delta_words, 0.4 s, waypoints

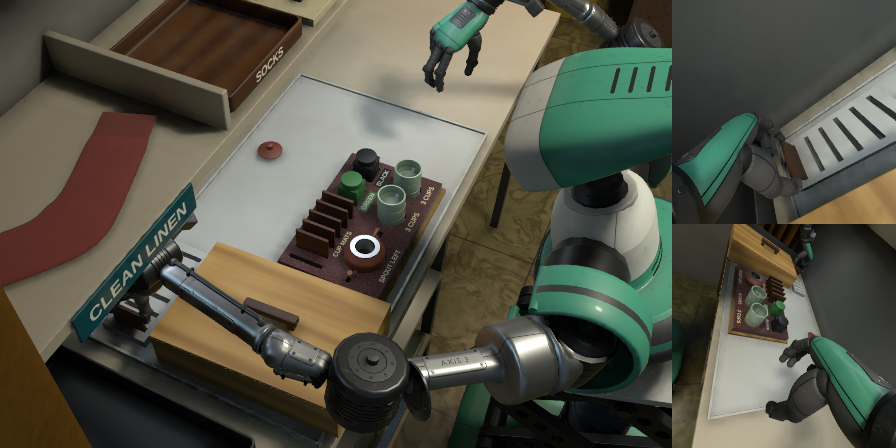R 226 908 1159, -1 100 0, -83 0 -55, 62, tips 15 8 124, 24 85 125, 6 85 125, -10 40 66, -22 39 59. L -333 996 685, -1 100 0, 90 1 -44, 40, tips 15 -9 124, 15 -83 125, 6 -44 74, -10 -41 66, -21 -40 59. Base. Camera 1866, 0 76 65, 100 0 0

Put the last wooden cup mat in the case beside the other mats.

R right 0 tipaway 0 open 1t500500500i500500500m500499500r500500500l500500500 L right 1 up 8 away 1 close 17t501477497i502523496m500500495r500500495l501500496 B500500500
